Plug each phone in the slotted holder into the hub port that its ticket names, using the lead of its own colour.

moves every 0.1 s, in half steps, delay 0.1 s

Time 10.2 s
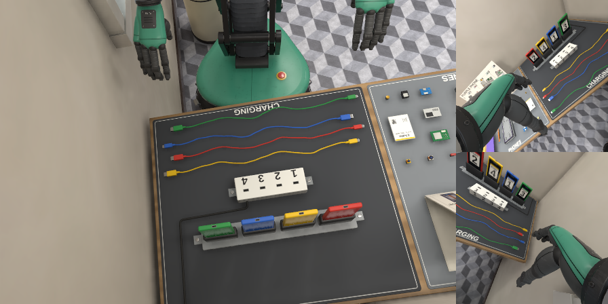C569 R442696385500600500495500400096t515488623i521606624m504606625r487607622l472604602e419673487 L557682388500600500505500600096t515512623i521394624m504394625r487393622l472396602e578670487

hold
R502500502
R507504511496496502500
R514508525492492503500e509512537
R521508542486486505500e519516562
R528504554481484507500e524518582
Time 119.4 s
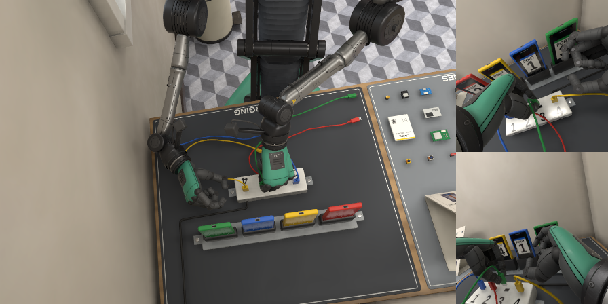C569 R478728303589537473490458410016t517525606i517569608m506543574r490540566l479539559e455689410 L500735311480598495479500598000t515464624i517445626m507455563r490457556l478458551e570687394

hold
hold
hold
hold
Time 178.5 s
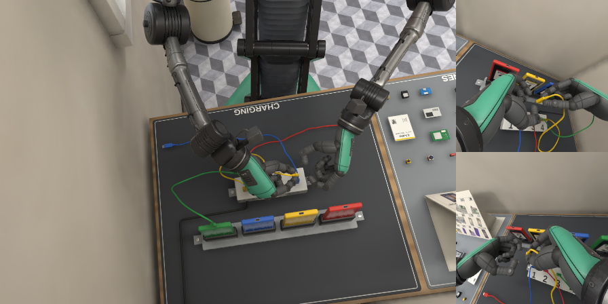C569 R516707307572562530516527405000t514537624i516555625m507545563r490543556l478542551e447678395 L523710310412542480466472590013t517473607i517433608m507457574r490461565l479461560e605687413

R511480467477506516500 L539526510516496501500
R512480461476508520500 L527524508514498501500
R512482457474508522500 L516516503508498501500
R512490457476508520500e502476476
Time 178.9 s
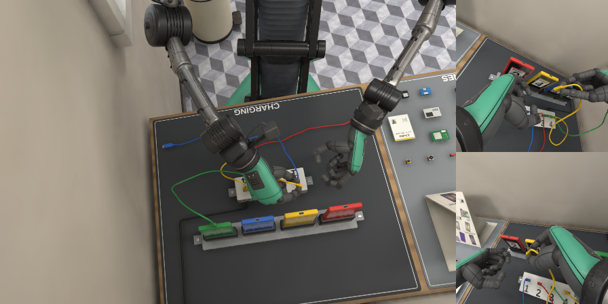C569 R518703299564575516509513401000t514537624i516555625m507545563r490543556l478542551e448676392 L532715312412544482464462585013t517473607i517433608m507457574r490460566l479461560e610684415

R510500457479506516500e502474474
R506508459485504511500e510480477
R507512467491502507500
R506510477494502505500
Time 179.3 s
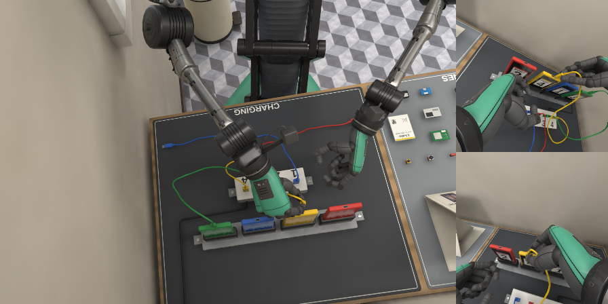C569 R519703291556583504505502400000t514537624i516555625m507545563r490543556l478542551e449672387 L533716312412543482464462585013t517473607i517433608m507457574r490460566l479461560e610684415

R503506488
R499502494
hold
hold
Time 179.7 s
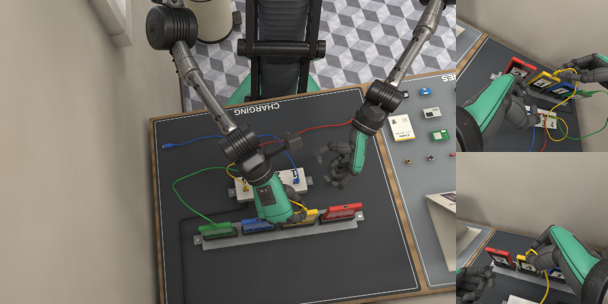C569 R520705287555584502504500400000t514537624i516555625m507545563r490543556l478542551e452671386 L532716312412543482464462585013t517473607i517433608m507457574r490460566l479461560e610684415

L500500502
hold
R500500500500500502500
R500500498503496506500
R498500498505492508500
R498500496507490509500
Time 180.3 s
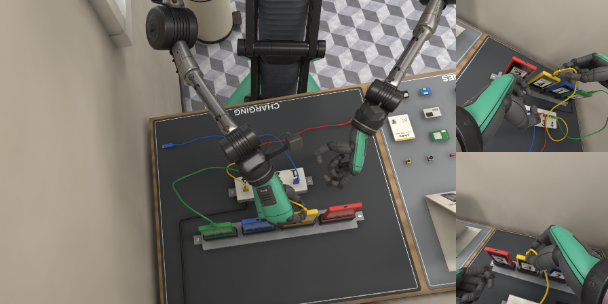C569 R520705287553585503505500400000t514537624i516555625m507545563r490543556l478542551e452670385 L532716312412543482464462585013t517473607i517433608m507457574r490460566l479461560e611684415

R498500496505492508500
R498498498503496506500
R498500500
hold
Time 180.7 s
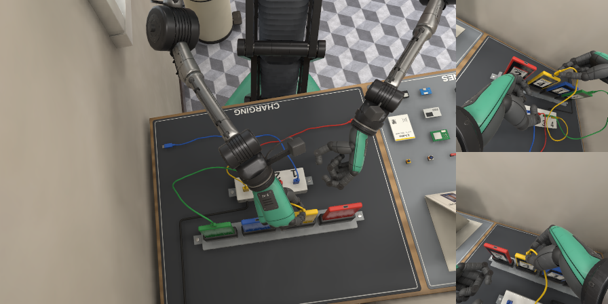C569 R519705287548587509510504401000t514537624i516555625m507545563r490543556l478542551e453667382 L533716312412543482464462585013t517473607i517433608m507457574r490460566l479461560e611684415

hold
R500500500500498498500
R500502500
hold
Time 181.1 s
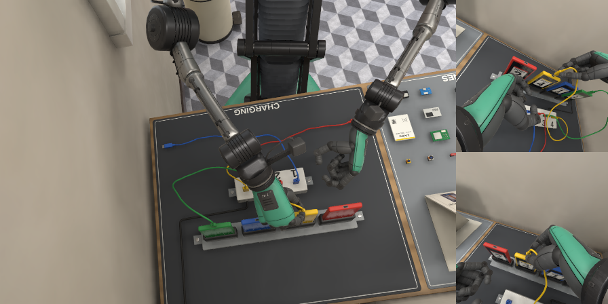C569 R519705287548587509510504401000t514537624i516555625m507545563r490543556l478542551e453667382 L532716312412543482464462585013t517473607i517433608m507457574r490460566l479461560e611684415

R502502502500498500500
R502504502500494500500
R502504500500492500500
R500504502500504500500
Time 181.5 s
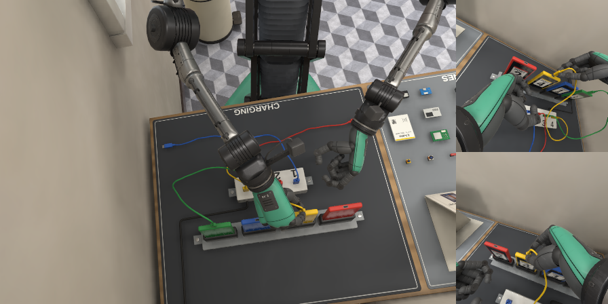C569 R519706287549587510513504401000t514537624i516555625m507545563r490543556l478542551e454667382 L532716312412543482464462585013t517473607i517433608m507457574r490460566l479461560e611684415

R498504504500516500500
R496506504500514500500
R496506500
R498506496500490500500
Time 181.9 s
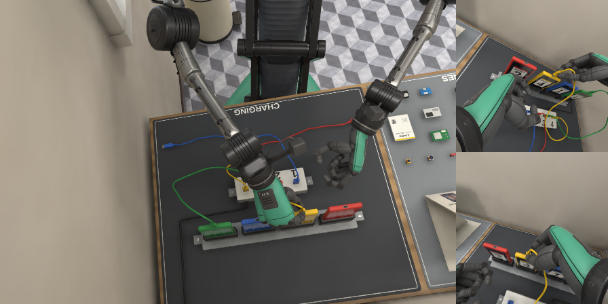C569 R519707287549587507507504400000t514537624i516555625m507545563r490543556l478542551e453668383 L532716312412543482464462585013t517473607i517433608m507457574r490460566l479461560e611684415

R502508496500482500500
R502508498500490500500 L500500498
R500510502500502500500
R498510504502506500500
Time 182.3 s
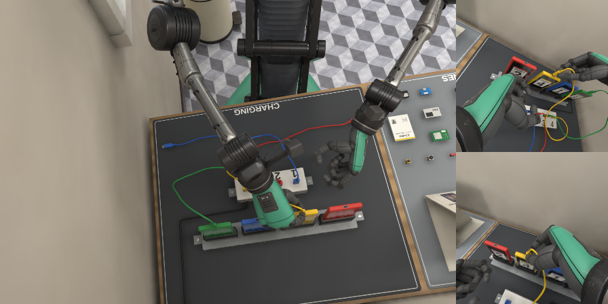C569 R519707287549587510514504401000t515537624i516555625m507545563r490543556l478542551e454667382 L532716312412543482464462585013t517473607i517433608m507457574r490460566l479461560e611684415

hold
hold
R500508500500500502500
hold
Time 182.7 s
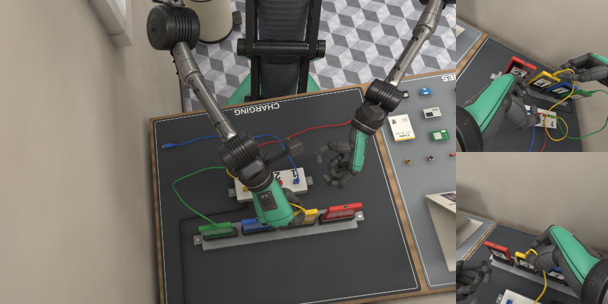C569 R519707287550586509511504401000t515537624i516555625m507545563r490543556l478542551e454667383 L532716312412543482464462585013t517473607i517433608m507457574r490460566l479461560e610684415

hold
R500510502500498502500t501514495i502487495
R500512502500496504500t503522491i504480491m500500501l501499501
R500514502501498506500t503526489i505476488
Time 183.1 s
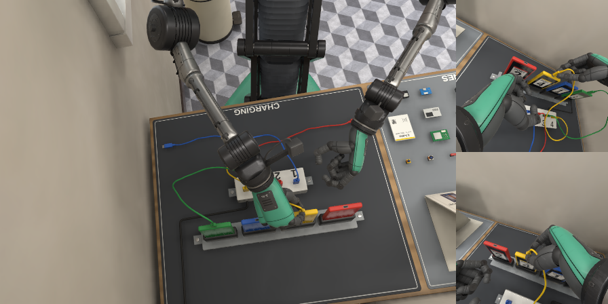C569 R519707287549587509512503401000t515538624i516555625m507545563r490543556l478542551e454667383 L532716312412543482464462585013t517473607i517433608m507457574r490460566l479461560e610684415

R500516504501502506500i505475488m499500500
R500516504501502506500m500500499l500500499
R500518504501498506500
R500518502502494504500
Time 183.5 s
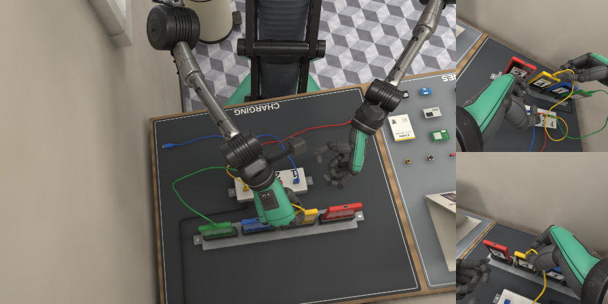C569 R519707287546588508512503401000t515538624i516554625m506545563r490543556l478541552e454667383 L532716312412543482464462585013t517473607i517433608m507457574r490460566l479461560e610684415

R500518502502494502500
R500516500502496502500
R500516502
hold
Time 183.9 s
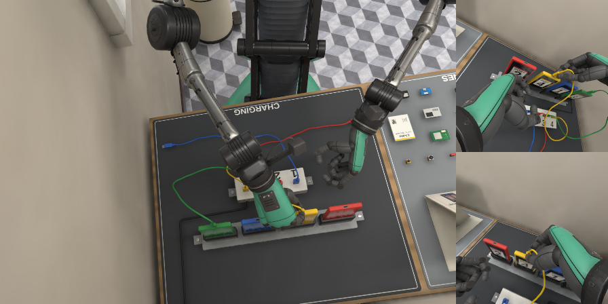C569 R519708287545589509515503401000t515538624i516554625m507545563r490543556l478541551e454667382 L532716312412543482464462585013t517473607i517433608m507457574r490460566l479461560e610684415

hold
R500520502502496504500
R502522502501496506500
R502526504501500506500
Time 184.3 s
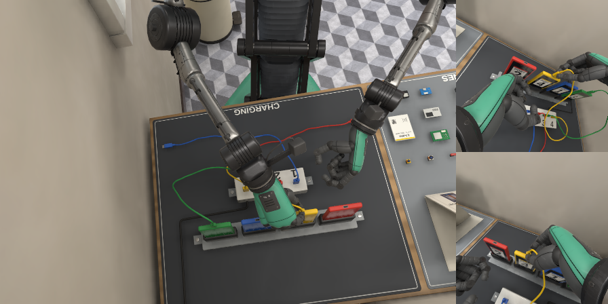C569 R519708287544589510516503401000t515538624i516554625m507545563r490543556l478541551e454666382 L532716312412543482464462585013t517473607i517433608m507457574r490460566l479461560e610684415

R501528506501506508500
R499530506503506508500
R498528502501502506500 L500502498502500500500
R500526500503492506500
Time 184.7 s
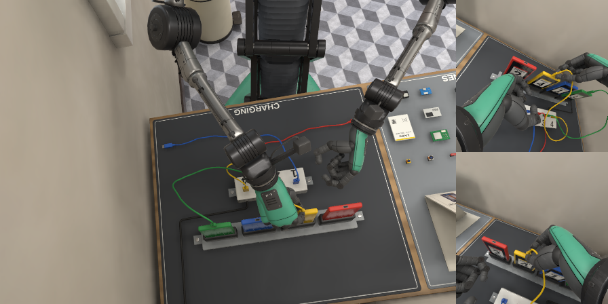C569 R519709287542590508513502401000t515538624i516554625m507545563r490543556l478541551e454667382 L532716312412543482464462585013t517473607i517433608m507457574r490460566l479461560e610684415

R500526500502484504500
R500526502
R500526504 L502500496
R501526506504502504500 L502500496
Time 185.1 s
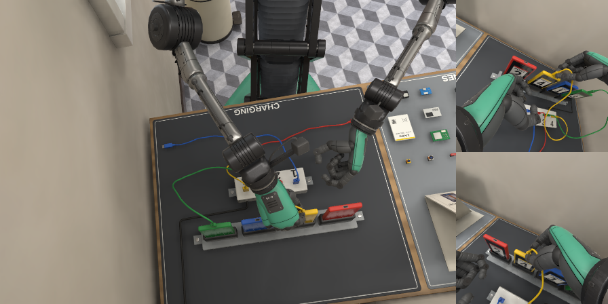C569 R519709287540591510520502402000t516538624i516554625m507545563r490543556l478541551e455665381 L532716312412544482464461585013t517473607i517433608m507457574r490460566l479461560e610684415

R499526506504506504500
R499526506502506502500
hold
hold
